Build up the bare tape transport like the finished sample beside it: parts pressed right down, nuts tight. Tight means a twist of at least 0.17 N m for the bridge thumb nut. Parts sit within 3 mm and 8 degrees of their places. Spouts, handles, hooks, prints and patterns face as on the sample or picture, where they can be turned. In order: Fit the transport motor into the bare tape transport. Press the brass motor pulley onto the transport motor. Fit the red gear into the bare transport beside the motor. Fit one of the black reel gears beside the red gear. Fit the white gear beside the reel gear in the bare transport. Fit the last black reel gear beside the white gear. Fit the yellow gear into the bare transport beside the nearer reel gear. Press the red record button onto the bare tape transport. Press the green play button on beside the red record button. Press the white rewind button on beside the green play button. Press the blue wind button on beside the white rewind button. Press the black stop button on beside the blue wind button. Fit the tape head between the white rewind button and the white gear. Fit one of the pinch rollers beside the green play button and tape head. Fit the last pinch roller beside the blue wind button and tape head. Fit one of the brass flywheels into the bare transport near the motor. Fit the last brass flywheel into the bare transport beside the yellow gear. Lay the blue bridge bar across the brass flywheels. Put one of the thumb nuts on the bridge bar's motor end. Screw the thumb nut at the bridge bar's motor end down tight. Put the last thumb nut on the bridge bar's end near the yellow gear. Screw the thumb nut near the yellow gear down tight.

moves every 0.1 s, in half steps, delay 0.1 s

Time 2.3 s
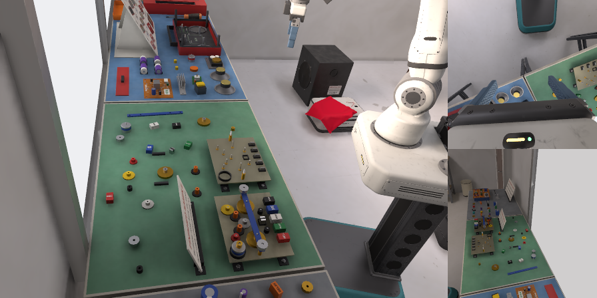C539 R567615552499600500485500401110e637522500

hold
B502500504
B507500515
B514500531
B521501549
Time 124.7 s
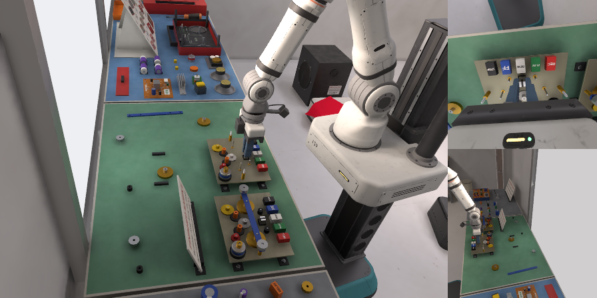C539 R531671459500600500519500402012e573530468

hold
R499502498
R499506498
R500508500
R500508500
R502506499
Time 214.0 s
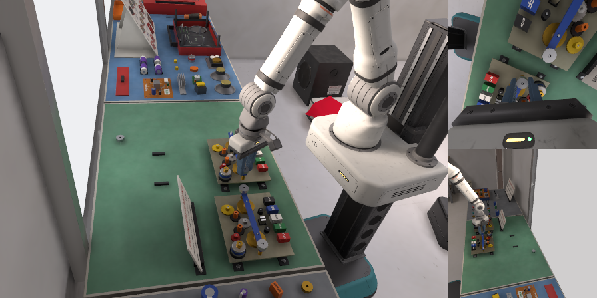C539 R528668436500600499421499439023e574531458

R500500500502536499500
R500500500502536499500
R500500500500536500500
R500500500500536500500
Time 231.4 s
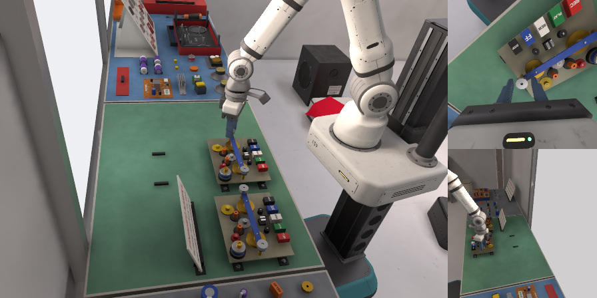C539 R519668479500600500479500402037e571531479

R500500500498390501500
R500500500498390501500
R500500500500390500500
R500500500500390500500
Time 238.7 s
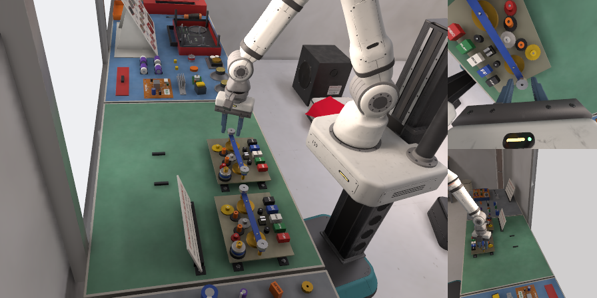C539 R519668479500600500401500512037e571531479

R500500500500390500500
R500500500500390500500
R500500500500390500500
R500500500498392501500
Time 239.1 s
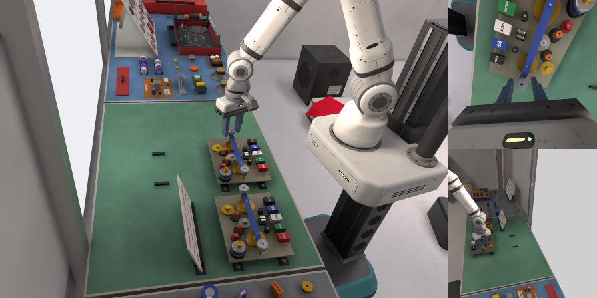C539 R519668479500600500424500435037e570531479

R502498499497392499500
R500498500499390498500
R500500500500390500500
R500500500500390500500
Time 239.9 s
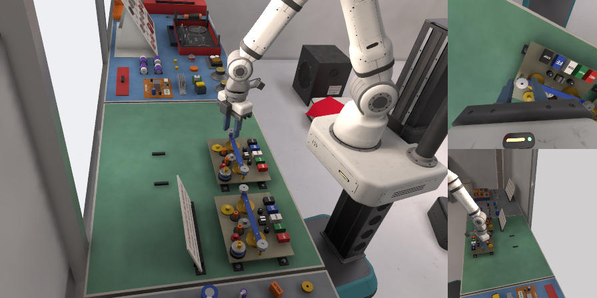C539 R519668479500600500570500429037e570531479

R500500500500390500500
R500500500500390500500
R500498500500390500500
R500498500497390499500
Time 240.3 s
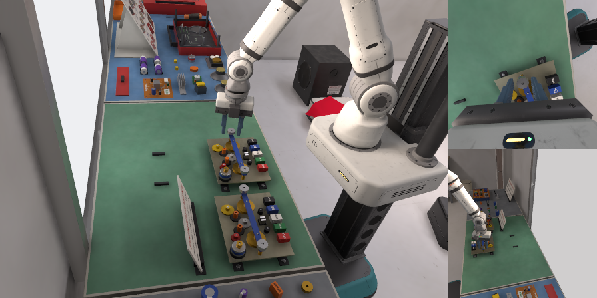C539 R519668479500600500600500503037e570531479

R500500500497390499500
R500500500500392500500
R502500499500392500500
R502500499498394501500
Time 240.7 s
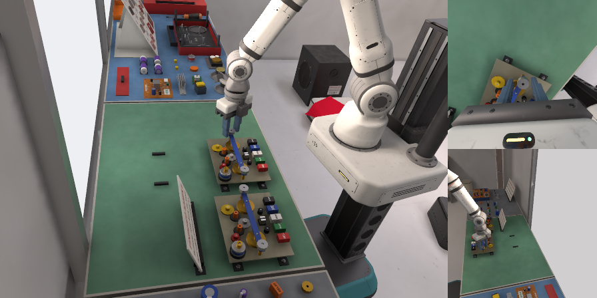C539 R519668479500600500566499575037e570531479

R501500502498426501500
R499500503500470500500
R500500500
R499500498500500500463
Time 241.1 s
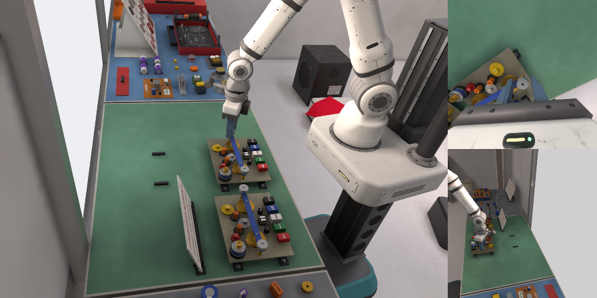C539 R519668480500600500528500596037e570531479

R500498500
hold
hold
hold
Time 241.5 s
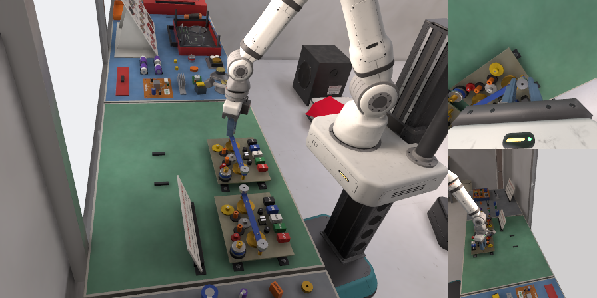C539 R519668480500600500528500596023e570531479

hold
R499500498500504500500
R499500498500538500500
R499500498500580500500
R499500498500604500500
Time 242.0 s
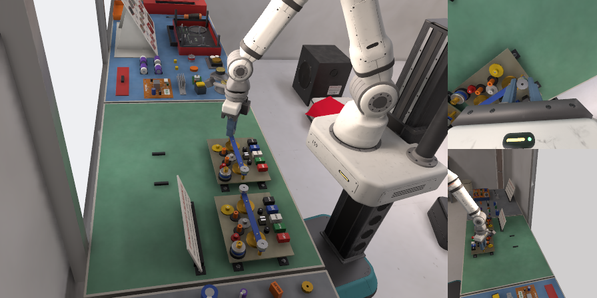C539 R519668480500600500539500592023e570531479

R499500498502610499500
R499500498502612499500
R499500498502612499500
R498500496502612499500
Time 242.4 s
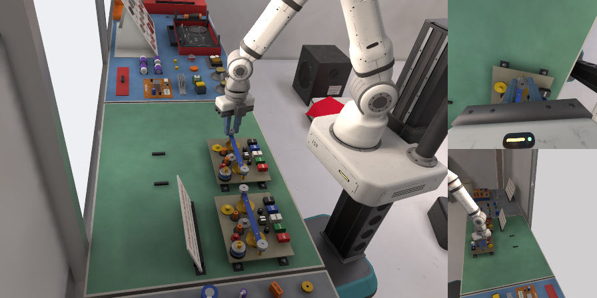C539 R519668480500600500593500537023e570531479

R498500496502612499500
R498500496502610499500
R498500496500610500500
R498500496500612500500
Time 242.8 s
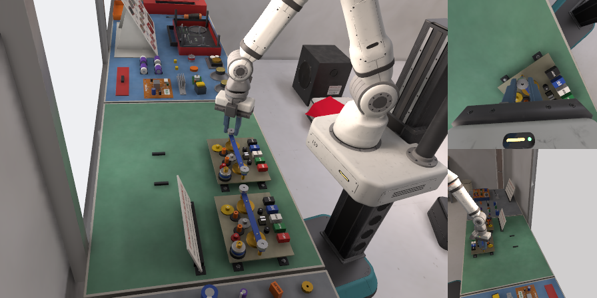C539 R519668480500600500590500457023e570531479

R498500496501612502500
R498500496501612502500
R498500496500610500500
R498500496500610500500
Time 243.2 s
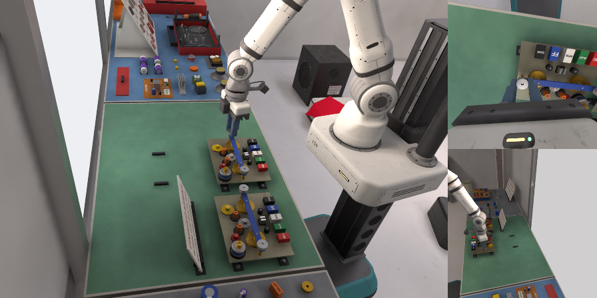C539 R519668480500600500530500405023e570531479

R497500499502612499500
R497500499502612499500
R497500499503612501500
R497500499503612501500
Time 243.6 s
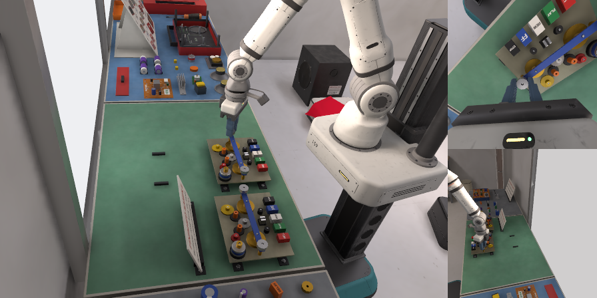C539 R519668480500600499451500413023e570531479

R497500499503610501500
R497500499502610499500
R499500498502612499500
R499500498502612499500
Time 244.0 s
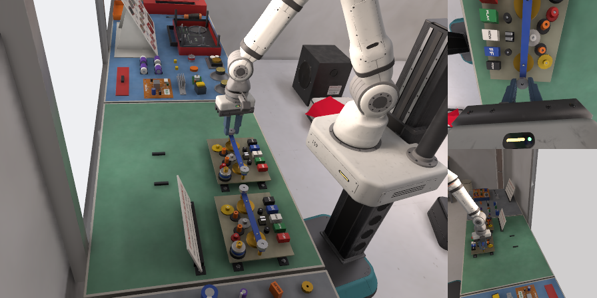C539 R519668480500600500403500477023e570531479

R499500498502610499500
R499500498501610502500
R499500498501612502500
R499500498500612500500
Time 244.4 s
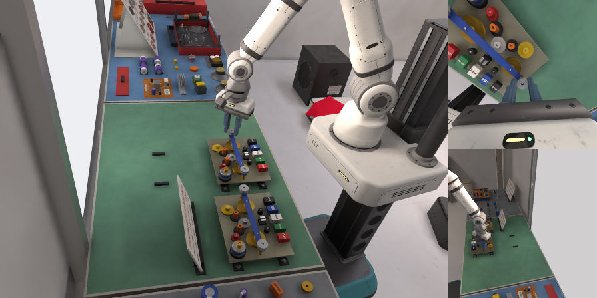C539 R519668480500600500417500555023e570531479

R499500498502608499500
R499500498502574499500
R499500498500532500500
hold
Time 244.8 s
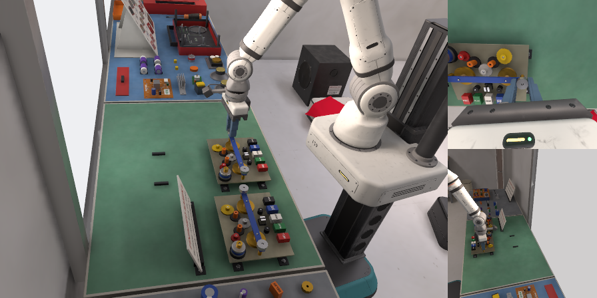C539 R519668480500600500473500596023e570531479

hold
R499500498501500502514
hold
R499500498500500500500
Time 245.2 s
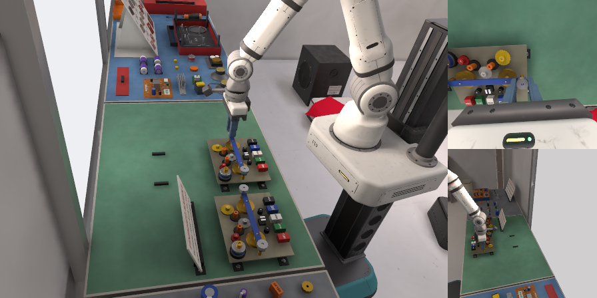C539 R519668480500600500477500597023e570531479

hold
hold
hold
R500500500500484500500
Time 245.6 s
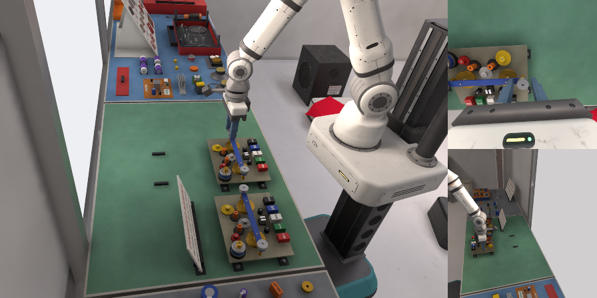C539 R519668479500600500477500597037e570531479

R500500500500442500500
R500500500500406500500
R500498500498392501500
R500498500498390501500
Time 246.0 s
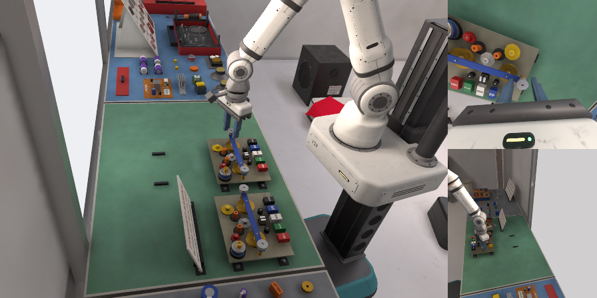C539 R519668479500600500433500575037e570531479

R501500502500390500500
R500500500500390500500
R500500500499390498500
R500500500499392498500
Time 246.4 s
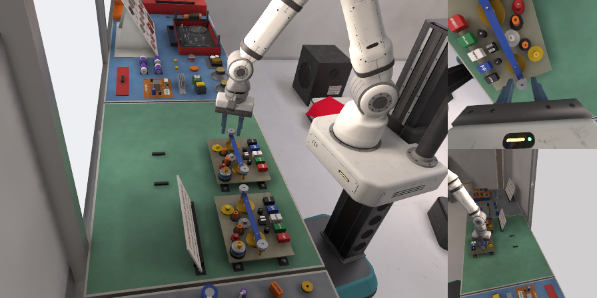C539 R519668479500600500400500501037e570531479

R500500500498392501500
R500500500498390501500
R502500499500390500500
R500500500499390498500
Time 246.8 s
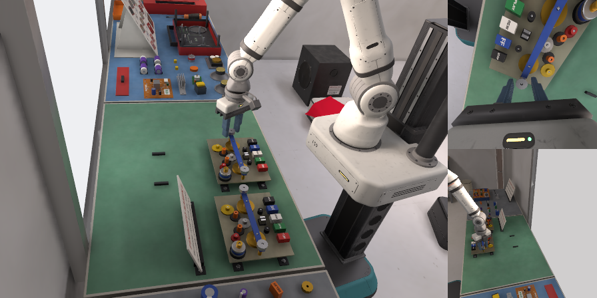C539 R519668479499600500431500428037e570531479

R500498500499390498500
R500500500498392501500
R500500500498392501500
R500500500500390500500
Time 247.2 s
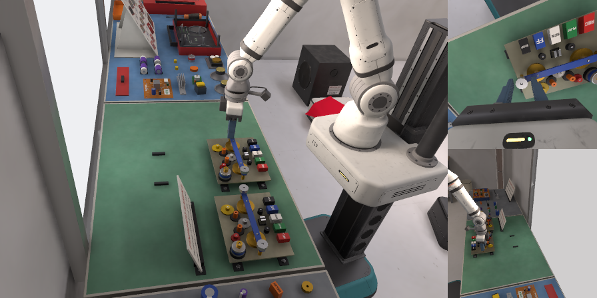C539 R519668479500600499505499400037e570531479

R500500500500390500500
R500500500500390500500
R501498502500390500500
R500498500499390498500
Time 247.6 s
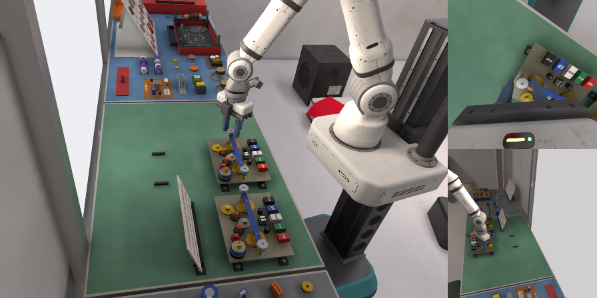C539 R519668479500600500577500437037e570531479

R500500500497392499500
R500500500498392501500
R503500501500390500500
R502500499500390500500
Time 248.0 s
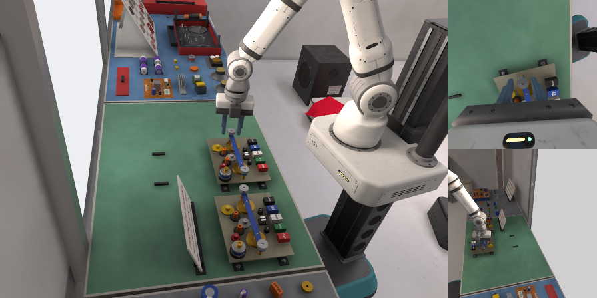C539 R519668480500600500599500513037e570531479

R500500500498390501500
R498500501498390501500
R500498500500392500500
R500500500500408500500
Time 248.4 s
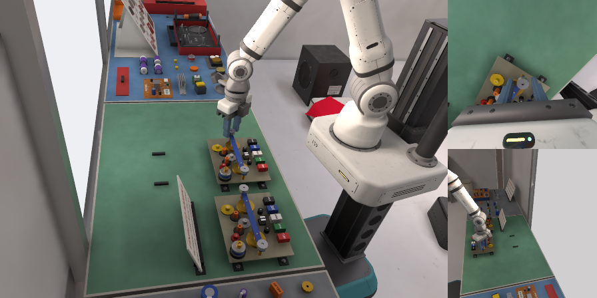C539 R519668480500600500558500582037e570531479

R500500500500450500500
hold
R500498500500498500500
R500500500500500500463
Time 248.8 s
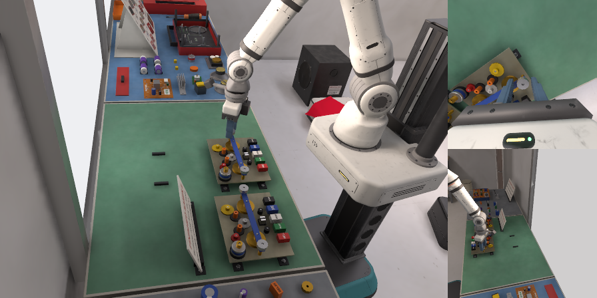C539 R519668479500600501529499596037e570531479

R500500500
hold
hold
hold
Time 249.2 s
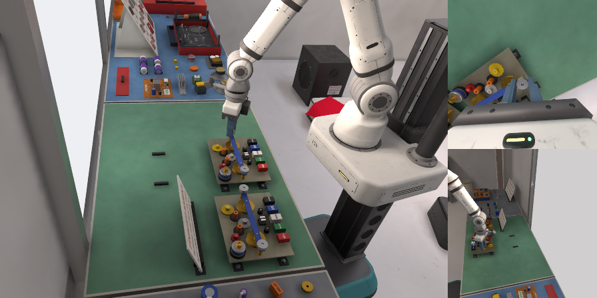C539 R519668480500600501529499596023e570531479

hold
R499500498500516500500
R499500498500558500500
R499500498500596500500
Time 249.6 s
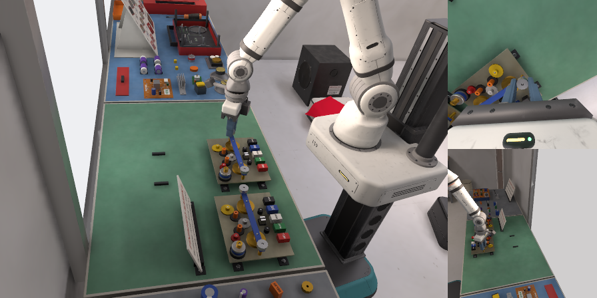C539 R519668480500600501538499592023e570531479

R499500498500610500500
R499500498500610500500
R499500498502610499500
R498500496502612499500
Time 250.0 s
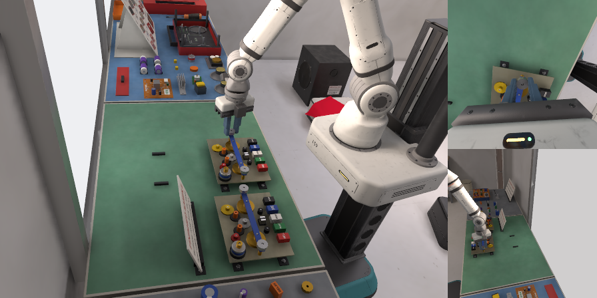C539 R519668480500600500593500538023e570531479

R498500496502612499500
R498500496502612499500
R498500496500612500500
R498500496501610502500
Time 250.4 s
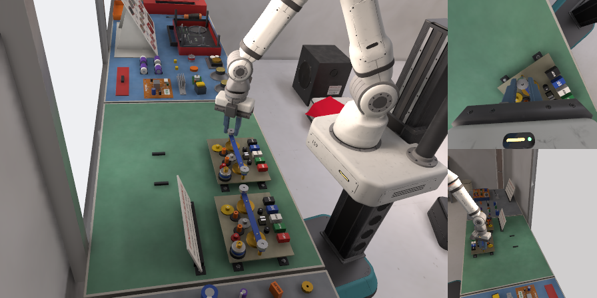C539 R519668480501600500590500457023e570531479

R498500496501610502500
R498500496500612500500
R498500496500612500500
R498500496501612502500
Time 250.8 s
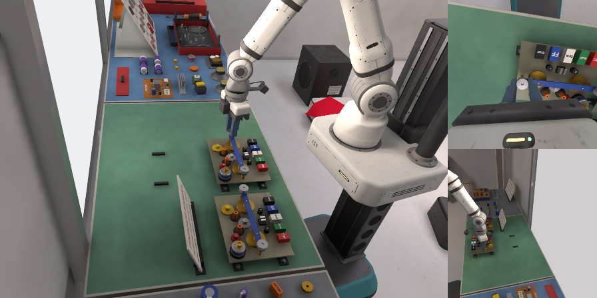C539 R519668480500600500530500405023e570531479

R497500497503612501500
R497500499502610499500
R497500499500610500500
R497500499501612502500
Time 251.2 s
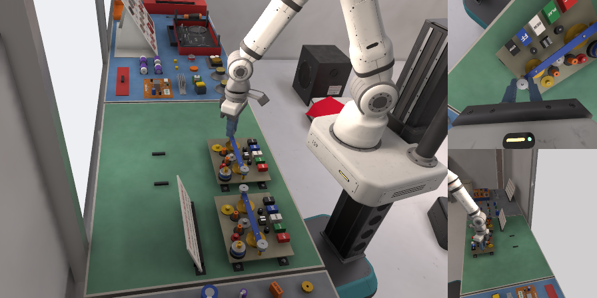C539 R519668480500600500451500413023e570531479

R497500499503612501500
R497500499502612499500
R497500499500612500500
R499500498500610500500
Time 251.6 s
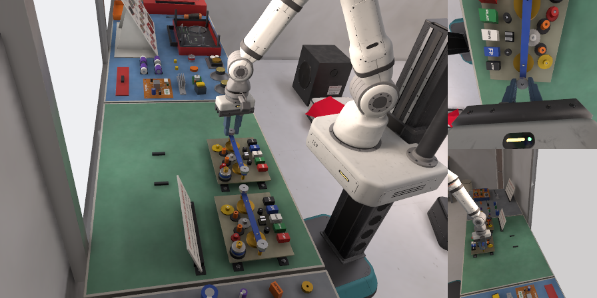C539 R519668480500600500403500477023e570531479

R499500498502610499500
R499500498502612499500
R499500498502612499500
R499500498500612500500
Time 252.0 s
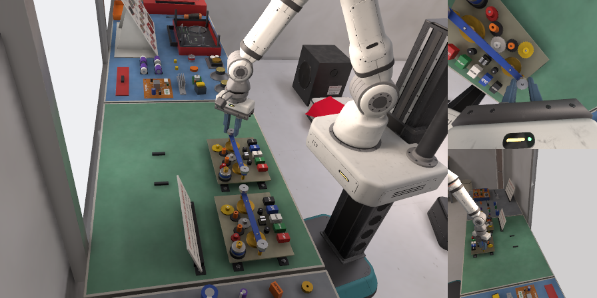C539 R519668480500600500417500556023e570531479

R499500498501612502500
R499500498503594501500
R499500498502552499500
hold
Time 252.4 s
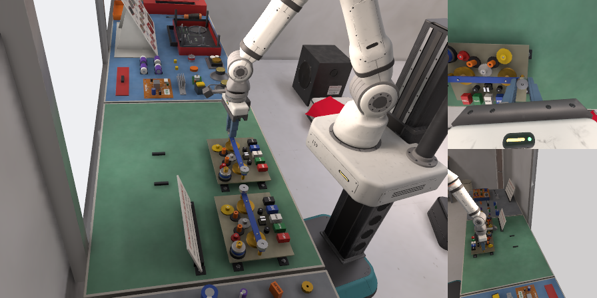C539 R519668480500600500474500596023e570531479

hold
R500500500
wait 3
R500500500500500500514
hold
hold
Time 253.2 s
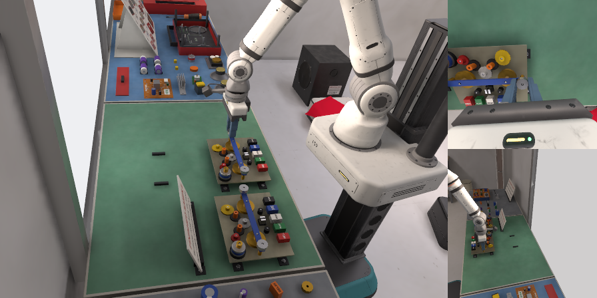C539 R519668480500600500476500597023e570531479

hold
hold
R500500500500472500500
R499498498498428501500
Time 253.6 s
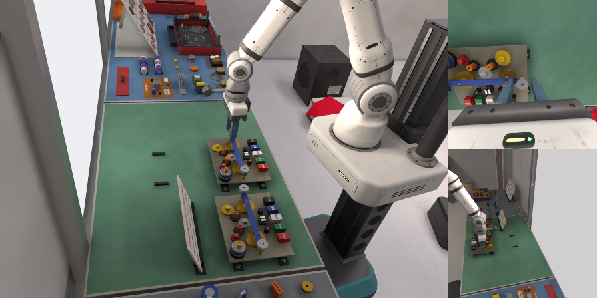C539 R519668480500600500474500597037e570531479

R499498498498400501500
R500500500500392500500
R500500500500390500500
R500500500498390501500
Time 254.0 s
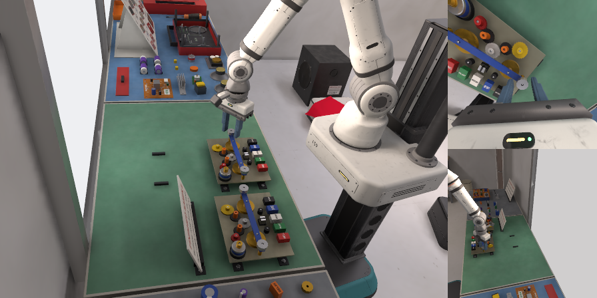C539 R519668479500600500416500554037e570531479

R500500500498392501500
R500500500500392500500
R502500499499390498500
R502498499499390498500
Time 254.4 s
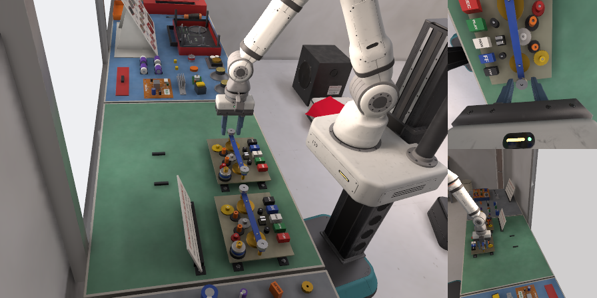C539 R519668479499600500403500475037e570531479

R500498500498390501500
R500500500498390501500
R500500500500392500500
R500500500500392500500
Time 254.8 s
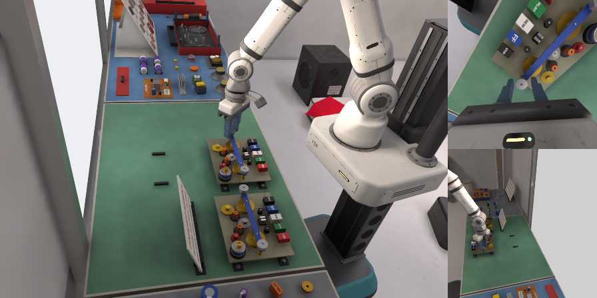C539 R519668479500600500452499412037e570531479

R500500500500390500500
R501500502500390500500
R500500500499390498500
R500500500499390498500
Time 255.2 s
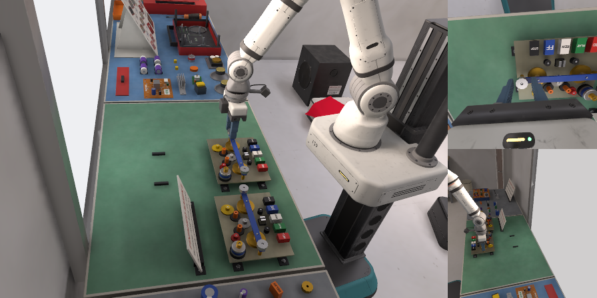C539 R519668479500600500532500405037e570531479

R500500500498390501500
R500498500498392501500
R500498500500392500500
R500500500500390500500
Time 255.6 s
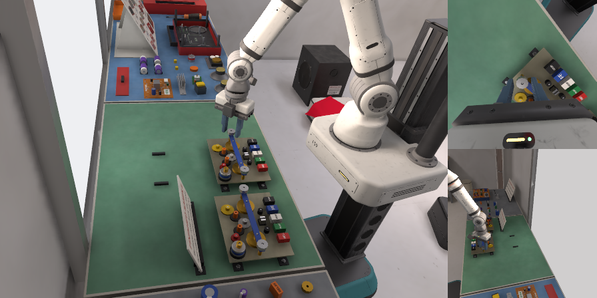C539 R519668479500600500591500459037e570531479

R500500500500390500500
R501500502498390501500
R500500500497390499500
R500500500500392500500
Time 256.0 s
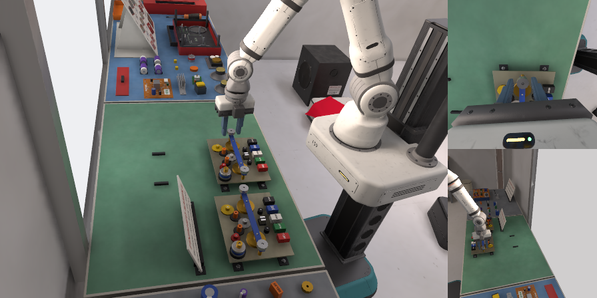C539 R519668479500600500596500530037e570531479

R500500500500392500500
R500498500498390501500
R500500500498418501500
R500500500500464500500
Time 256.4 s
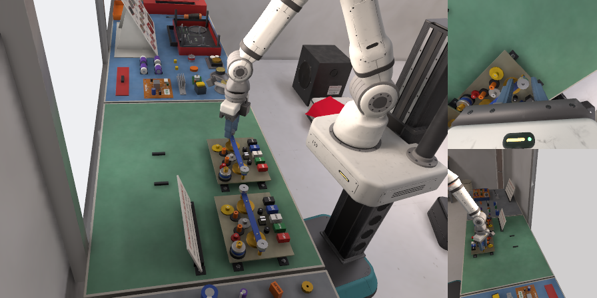C539 R519668479500600500536500593037e570531479

hold
R500500500500500500463
hold
hold
hold
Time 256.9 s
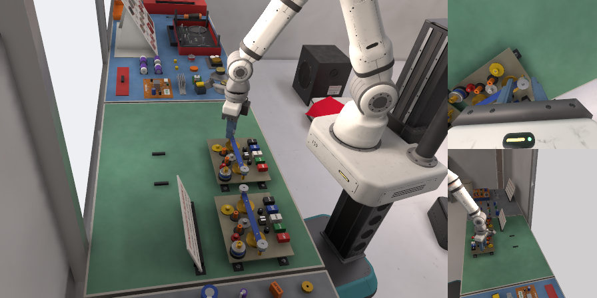C539 R519668479500600500528500596037e570531479

hold
hold
hold
hold
R499498498500544500500
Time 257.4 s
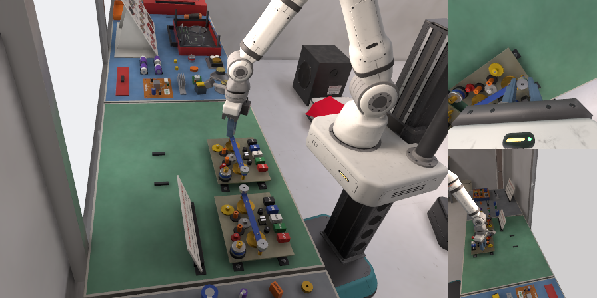C539 R519668480500600500529500596023e570531479

R499498498500588500500
R499498498500606500500
R499498498502608499500
R499498498502608499500
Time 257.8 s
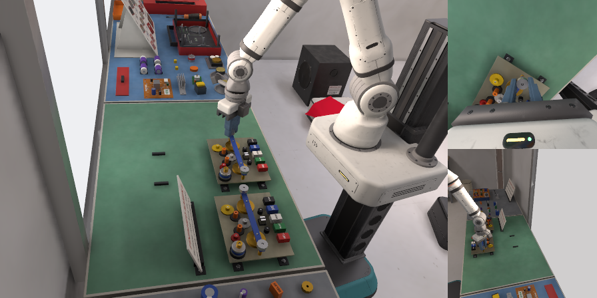C539 R519668480500600500572500569023e570531479

R499498498502608499500
R499498498502608499500
R499498498502608499500
R498498496502608499500
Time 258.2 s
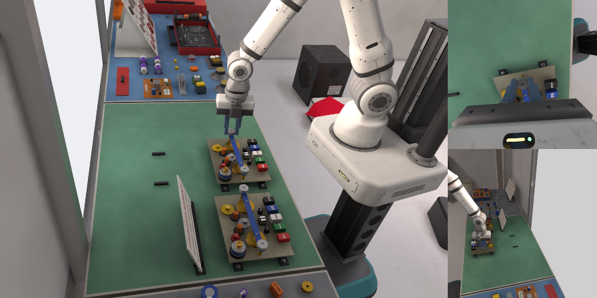C539 R519668480500600500600500507023e570531479

R498498496500608500500
R498498496500608500500
R498498496500608500500
R498498496501608502500
